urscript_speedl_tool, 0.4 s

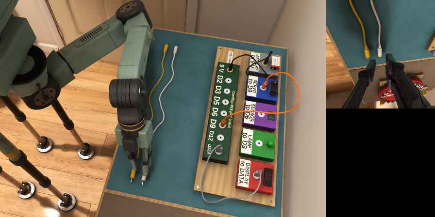R -71 865 298, 8 92 -39, 96 -18 -21, 21. Base. Camera 1786, -1 88 48, 100 1 0

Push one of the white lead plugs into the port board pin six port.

speedl(in_tool([0.036, -0.004, 0.080, -0.01, -0.02, 0.00]), a=5)
rq_move(211)
set_base([0.000, 0.000, 0.000])
